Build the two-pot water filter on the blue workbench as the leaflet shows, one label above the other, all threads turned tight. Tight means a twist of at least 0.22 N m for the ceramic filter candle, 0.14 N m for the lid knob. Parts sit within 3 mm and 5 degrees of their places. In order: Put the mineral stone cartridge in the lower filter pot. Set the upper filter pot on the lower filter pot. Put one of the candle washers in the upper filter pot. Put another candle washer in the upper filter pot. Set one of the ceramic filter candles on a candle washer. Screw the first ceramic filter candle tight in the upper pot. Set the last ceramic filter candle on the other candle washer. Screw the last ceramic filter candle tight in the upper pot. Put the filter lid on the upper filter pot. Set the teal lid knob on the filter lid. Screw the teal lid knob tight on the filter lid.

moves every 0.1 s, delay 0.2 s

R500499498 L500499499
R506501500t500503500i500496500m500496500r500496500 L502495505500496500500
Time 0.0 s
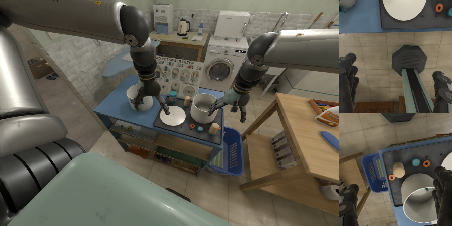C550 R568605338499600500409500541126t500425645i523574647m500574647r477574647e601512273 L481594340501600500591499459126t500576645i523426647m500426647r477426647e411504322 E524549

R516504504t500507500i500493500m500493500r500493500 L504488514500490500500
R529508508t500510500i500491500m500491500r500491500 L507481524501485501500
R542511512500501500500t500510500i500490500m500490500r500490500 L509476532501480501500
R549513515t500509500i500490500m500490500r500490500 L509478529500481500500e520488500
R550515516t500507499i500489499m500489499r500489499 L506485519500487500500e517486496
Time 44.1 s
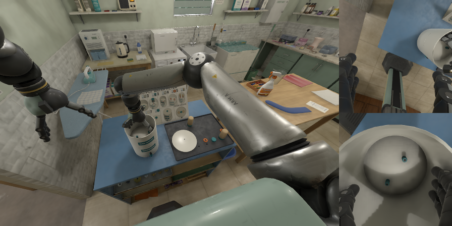C546 R457637352500600500409500542121t500429644i523566646m500568646r477565646e524539330 L408583317500600500581500559126t500576645i523426647m500426647r477426647e382498248 E484546

R501484500t500506500i500489500m500489500r500489500
R501474499500501500500t500505500i500489500m500489500r500489500
R501460498500502500500t500506499i500489500m500489500r500489500e499470492
R504449498500503500500t500508499i500489500m500489500r500489500e501461489
R514448500500503500500t500509499i500489500m500489500r500488500e511460490
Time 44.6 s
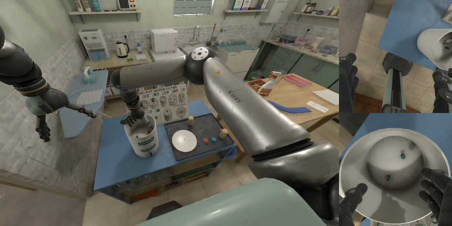C546 R457629352501600500410501543091t500441645i523549646m500550646r477548646e524535329 L408583317500600500581500559126t500576645i523426647m500426647r477426647e382498247 E484546

R528456501499503500500t500510500i500488500m500488500r500488500e524467496
R544481504499504500500t500511500i500488500m500488500r500488500e538483505
R556505505500504500500t500511500i500488500m500488500r500488500
R560519505500503500500t500511500i500488500m500488500r500489500
R558521505499502500500t500511500i500488500m500488500r500489500
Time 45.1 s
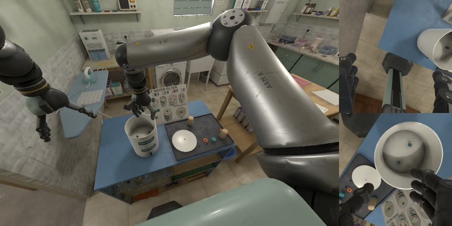C546 R471610354501600501412500548061t500454645i523532646m500533646r477530646e536517327 L409583318500600500581500559126t500576645i523426647m500426647r477426647e382498248 E484546

R557522504499502500500t500511500i500495500m500490500r500496500e546510506
R556522503500503500500t500512500i500495500m500496500r500496500e544509502
R557522503500503499500t500512500m500496500e546515501
R556521503500502499500t500512500m500498500
R557522504500502500500t500505499i500497499m500497499r500497499
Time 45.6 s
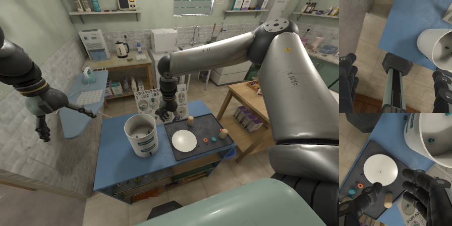C546 R502622356500600500415500553032t500470645i523519646m500520646r477519646e564521331 L408583317500600500581500559126t500576645i523426647m500426647r477426647e381498248 E484546

R558522505500503500500t500515494i500490497m500490497r500490497
R557522504500503500500t500501500i500500501m500500501r500500501e540513490
R557522503500503500500t500499501i500501501m500502501r500502501e538514488
R556521503500502500500t500507498i500498499m500498499r500498499e539521486
R555522504500502500500t500498501i500502500m500502500r500502500e536524485
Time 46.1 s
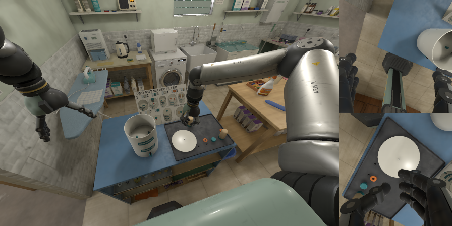C546 R533635359500600500418500557015t500482643i523514646m500514646r477514646e589530327 L408583317500600500581500559126t500576645i523426647m500426647r477426647e381499247 E484546

R554524504500503499500t500499501i500501500m500501500r500501500e533523484
R550529504500503499500t500497502i500504501m500503501r500503501e527527486
R540540503500503500500m500502501r500502501e518531491
R527548502501503500500t500500501e508530497
R515550500501503499500e498531503
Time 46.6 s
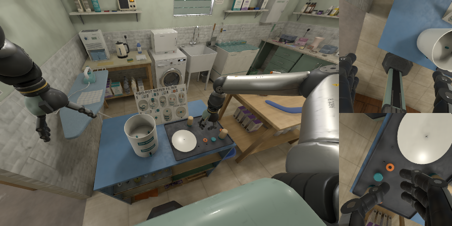C546 R562650362500600500421501561018t500481644i523516646m500516646r477516646e609543318 L408583317500600500581500559126t500576645i523426647m500426647r477426647e381499248 E484546

R505546499e492527506
R499533499501501500500e490517508
R499520499
R499508498
R500502498
